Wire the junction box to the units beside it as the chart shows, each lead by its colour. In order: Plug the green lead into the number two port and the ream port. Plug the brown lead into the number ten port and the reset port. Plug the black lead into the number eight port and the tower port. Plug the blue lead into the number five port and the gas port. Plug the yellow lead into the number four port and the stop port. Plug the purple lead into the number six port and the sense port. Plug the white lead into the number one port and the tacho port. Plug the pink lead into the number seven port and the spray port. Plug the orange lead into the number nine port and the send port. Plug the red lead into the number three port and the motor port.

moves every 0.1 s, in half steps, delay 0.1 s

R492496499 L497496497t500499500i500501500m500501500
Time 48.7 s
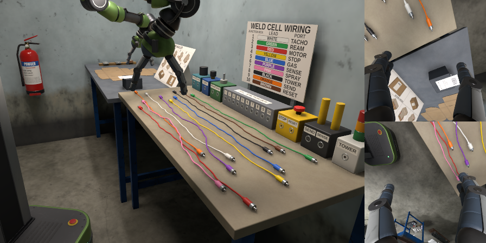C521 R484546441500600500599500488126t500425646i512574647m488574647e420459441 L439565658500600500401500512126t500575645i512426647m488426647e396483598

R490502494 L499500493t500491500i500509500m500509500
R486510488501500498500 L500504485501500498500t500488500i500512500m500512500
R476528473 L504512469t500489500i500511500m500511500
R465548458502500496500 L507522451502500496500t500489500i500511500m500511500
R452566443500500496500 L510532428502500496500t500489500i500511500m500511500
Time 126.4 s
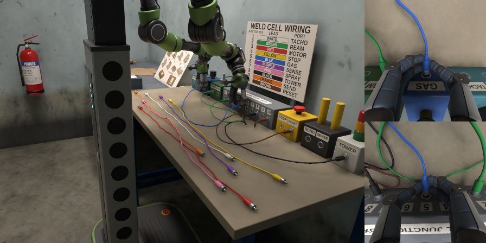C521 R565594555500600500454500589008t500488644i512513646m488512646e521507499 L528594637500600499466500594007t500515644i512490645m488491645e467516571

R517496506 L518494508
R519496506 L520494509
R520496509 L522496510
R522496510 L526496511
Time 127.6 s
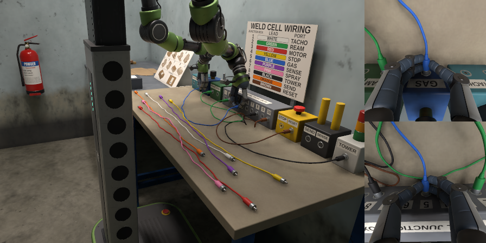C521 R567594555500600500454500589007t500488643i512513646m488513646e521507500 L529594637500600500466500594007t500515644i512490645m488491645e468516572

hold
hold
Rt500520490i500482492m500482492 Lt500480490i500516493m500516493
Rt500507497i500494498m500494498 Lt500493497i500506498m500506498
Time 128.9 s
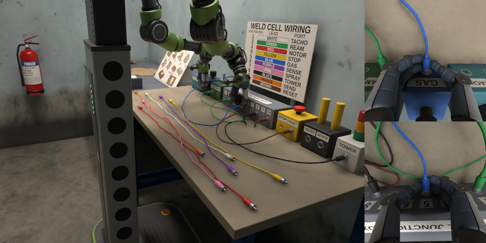C521 R567594555500600500454500589016t500484644i512518647m488517647e521507500 L530594638500600500466500594015t500519644i512486646m488487646e468516572

R486454478502504501500t500497501i500501500 L482454487500494500500i500497500m500496500
R486442459502512501500 L475442482500486500500t500500501i500496500m500495500
R492452426502524501500 L470452473500474500500m500496501
R499472394502534501500 L466472467498462499500t500501501i500497501m500497501
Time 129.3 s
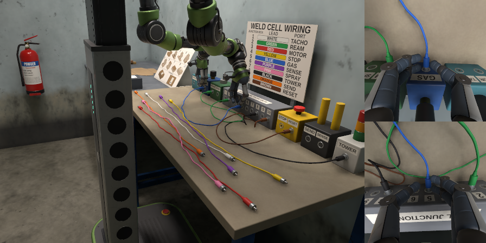C521 R565587552500600501458499591020t500481645i512518647m488518647e519509495 L527587636500600500462500592018t500519645i512483646m488484646e465516570

R504490370504542502500 L465488465498456499500
R506500360504546502500 L464498464496452498500
R507502356505548502500 L464500464498452499500
R506502356508548501500 L464500464498450499500
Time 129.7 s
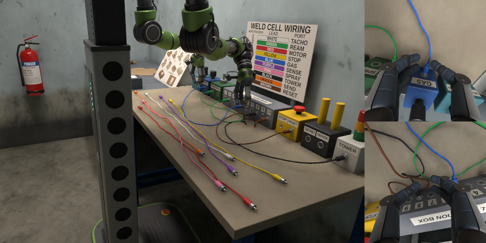C521 R566585532499600503479497598021t500481645i512519647m488518647e514514480 L521585630501600499441502581020t500519645i512481647m488482647e462516567

R506502356508548501500 L462502463498452499500
R503502357506548501500 L460502462496452498500
R503502357504548500500 L462502463496452498500
R503502357503548499500 L462502463496450498500
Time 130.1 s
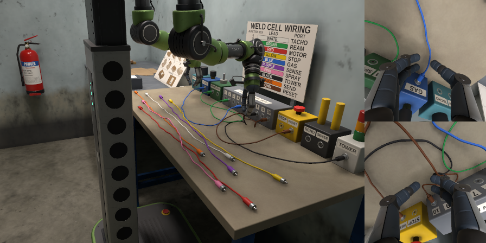C521 R567586509500600508506492599021t500481645i512519647m488518647e506516467 L515585625503600498421503562020t500519645i512481647m488482647e459516565

R505502357498548499500 L462502463498450499500
R505502357496548500500 L462500463499450497500
R505502357494548499500 L462502463497452497500
R505502357493548501500 L462502463498452495500
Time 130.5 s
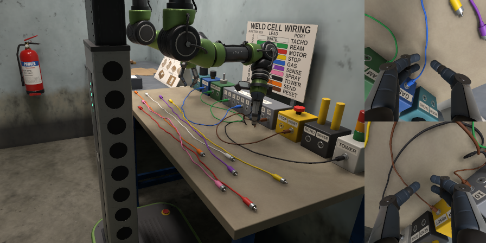C521 R569586486502600508533492594021t500481645i512519647m488518647e497516461 L509586619505600498407505537020t500519645i512481647m488482647e455516563

R505502357493546501500 L462502463498452495500
R505502357492546503500 L460502462497452492500
R505502357492548503500 L461500465498452490500
R505502357491548505500 L461502465499454488500
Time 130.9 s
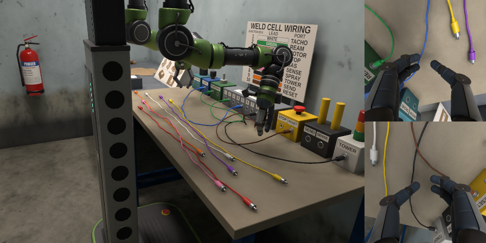C521 R570586463502600505556495582021t500481645i512519647m488518647e494516462 L503586613509600499401509511020t500519645i512481647m488482647e450516559

R505502357494548504500 L461502465501454487500
R505502357494548504500 L462504463500452489500
R506512360495546502500 L457514459501452494500
R506522369497544503500 L453524453500454500500
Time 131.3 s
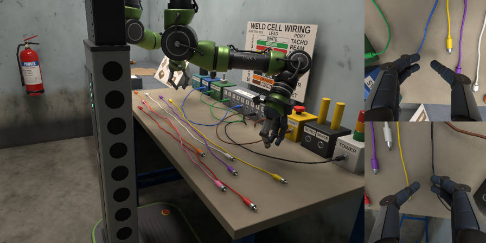C521 R570587440501600502577498564021t500481645i512519647m488518647e498516464 L498587607515599503402515485020t500519645i512481647m488482647e444515552

R504536388497538503500 L450538451497460507500
R504542408497532501500 L452544455495468511500
R503540434497522501500 L462540463495478511500
R502530457497516501500 L474528475497486507500
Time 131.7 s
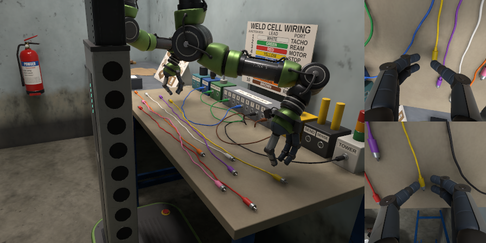C521 R571593422500600501588499547021t500481645i512519647m488518647e508516461 L490593600511599504408512464020t500519645i512481647m488482647e439513548

R502518477 L484516486498492505500
hold
hold
hold
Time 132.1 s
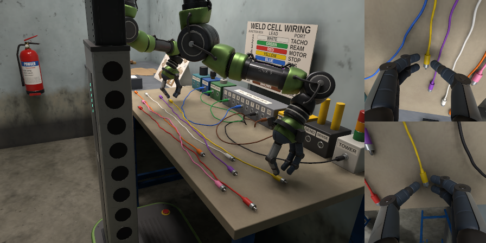C521 R572596418499600500591500542021t500481645i512519647m488518647e512516459 L488596597508600504409508459020t500519645i512481647m488482647e439513547

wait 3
R497498501 L497502501
R497498503
hold
L497500501
hold
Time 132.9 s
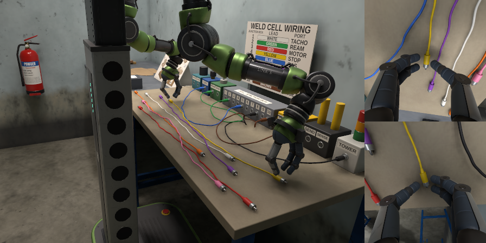C521 R571596419499600500591500542021t500481645i512519647m488518647e512516459 L488596598508600504409508459020t500519645i512481647m488482647e439513547

hold
R497502501500496500500 L497504501
R497504503500492500500 L497510501499500502500
R493510506500482500500 L497518503498500505500
R490516507501476498500 L497526503496500509500
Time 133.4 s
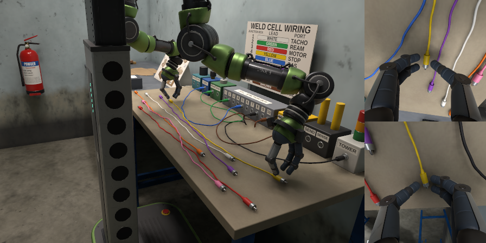C521 R571596419499600500590501545021t500481645i512519647m488518647e512516459 L487597598507600503409508459020t500519645i512481647m488482647e439513547

R490524508500474500500 L497532503496500509500
R490528507500478500500 L497532501496500509500
R493530506500484500500 L498528499497500507500
R495530502 L500520500498500505500
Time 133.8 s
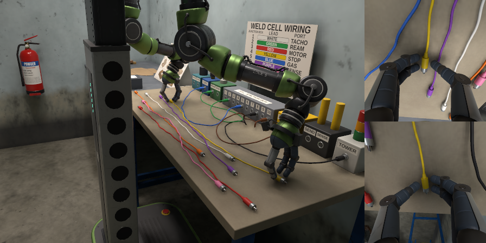C521 R570600420499600500583500556021t500481645i512519647m488518647e510516460 L487602598502600501409502459020t500519645i512481647m488482647e442514550

R497520501
hold
Rt500504500i500495500m500496500 Lt500496500i500504500m500504500
Ri500496500
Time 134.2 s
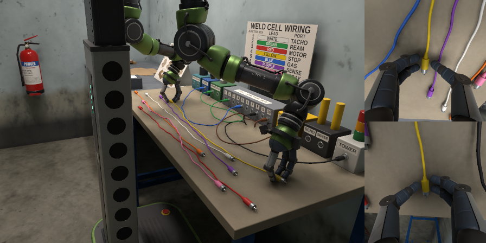C521 R570602420500600500581500558020t500481645i512518646m488518646e510516460 L487602598500600500409500459020t500519645i512482646m488482646e444514552

Ri500495500
Rt500504500i500496500m500496500 Li500504500m500504500
Ri500496500m500496500 Lt500496500i500504500m500504500
Rt500504500i500496500m500496500 Lm500504500
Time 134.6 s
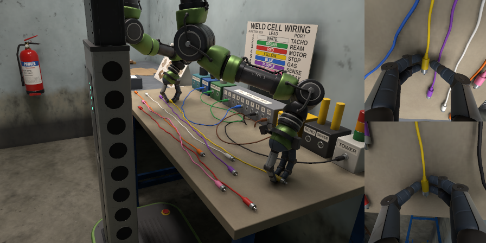C521 R570602420499600500581500558014t500483645i512514646m488514646e510516460 L487602598500600500409500459016t500518645i512485646m488485646e444515552

Ri500496500m500496500 Li500504500m500504500
Rt500499500i500496500m500501500 Li500504500m500504500
Rt500510496i500493497m500493497 Lt500501500m500501500
Rt500522490i500485493m500485493 Li500499500
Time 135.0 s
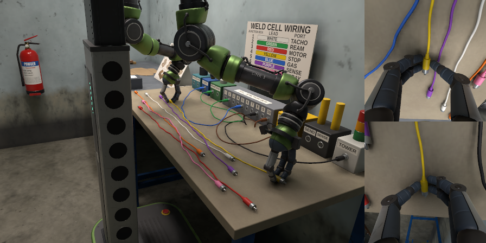C521 R570602420499600500581501558012t500483645i512512646m488512646e510516460 L487602598499600500409499459013t500518645i512488646m488488646e444515552

Rt500530483i500479489m500478489 Lt500489496i500507497m500508497
Rt500528485 Lt500477490i500516493m500516493
Lt500470484i500522489m500522489
Rt500526486 Lt500473486
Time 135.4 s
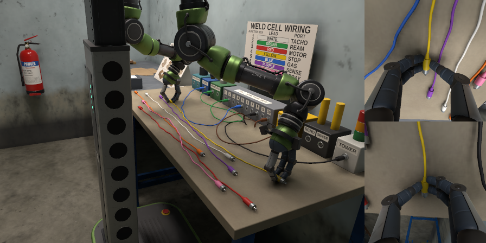C521 R570602420500600500581500558007t500487643i512510645m488511645e510516460 L487602598500600500409500459008t500515644i512490645m488490645e444515552

R499502502 L498506499
R499494502 L500496500502500496500
R501474503 L504480502504500491500
R502448505 L507454503507502484500
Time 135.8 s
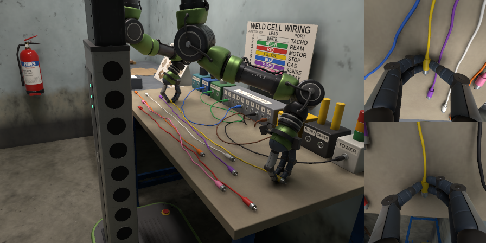C521 R570602420500600500581500558007t500487643i512510645m488511645e510516460 L487602598501600501409501459008t500515643i512490645m488490645e444515552

R506430516498494499500t500521490i500483493m500483493 L518434499507506479500
R508428532500484500500t500517492i500486494m500486494 L532428492508516477500
R508442550500472500500t500520490i500483492m500483492 L544438480506528481500
R511464564500464500500t500523489i500481491m500480491 L549460469504538486500
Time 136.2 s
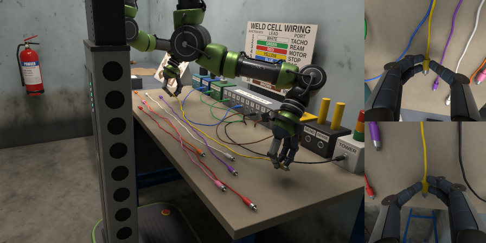C521 R571592423500600500578500562007t500487643i512511646m488511645e507516462 L491593598512599505408512464008t500515643i512490645m488490645e439513548

R512482571500460500500t500525486i500479489m500478489 L555480461501544492500
R510492575500460500500t500521490i500482492m500482492 L556490459500546496500
R510494575503458499500t500517492i500485493m500485493 L560494459499546497500
R510496575503458499500 L560496459499548497500
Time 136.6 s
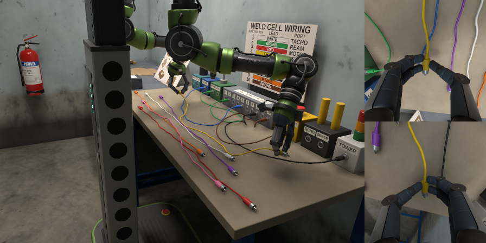C521 R573589435499600499563501578007t500487643i512510646m488511645e502516463 L500589592517599502402517487008t500515643i512490645m488490645e435513551

R510496575503458499500 L561496457499548497500
R510496575500458500500 L561496457499548497500
R508496574500458500500 L565494459500548500500
R510494575501458498500 L564496461500548500500
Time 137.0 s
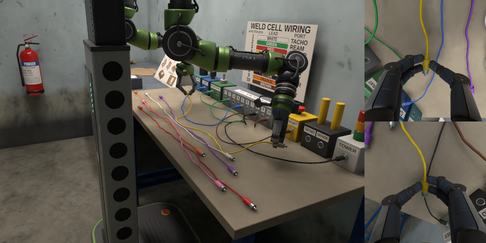C521 R575588447499600499543501590007t500487643i512510646m488511645e499516463 L510588585518598498402518513008t500515643i512490645m488490645e437514557

R510494575503458499500 L566494460499548502500
R510494575503458499500 L565496459499546502500
R510496575502458501500 L565494459501546503500
R511496573502458501500 L565494459501546503500
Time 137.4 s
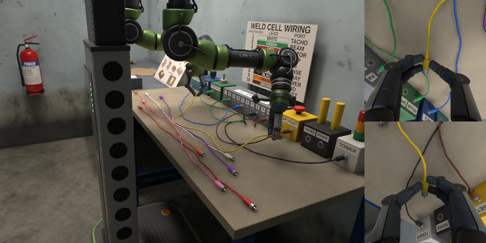C521 R577587459500600500520500598007t500487643i512510646m488511645e497516462 L521587578515599493409516539008t500515643i512490645m488490645e444515562

R511496573500458500500 L565494459502548505500
R510494575501458498500 L565494459504548506500
R510494575501458498500 L565494459506548507500
R510494575503458499500 L564494461505546504500
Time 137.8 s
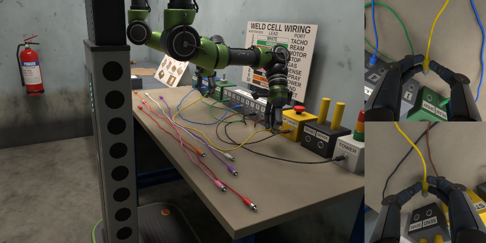C521 R579587471500600499497501600007t500487643i512510646m488511645e498516462 L532587572510599492422513562008t500515643i512490645m488490645e453516564

R508494574502458501500 L564494461503546503500
R508494574502458501500 L565494459502546501500
R511498573502458501500 L566496460500548500500
R514502572502460501500 L566496460499548497500
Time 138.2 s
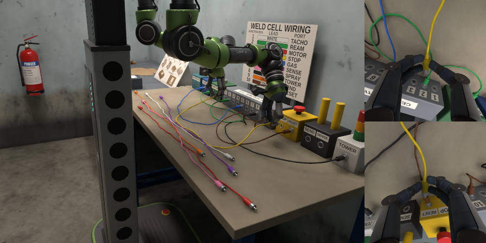C521 R581586483500600500473500596007t500487643i512510646m488511645e500516462 L543586565506599492441510580008t500515643i512490645m488490645e464516564

R519514565500466500500 L565508468498542499500
R526530554501476498500 L563528482498532499500t500475488i500522489m500522489
R527540536501486498500t500517493 L553540493500520500500
R525536522 L540540503
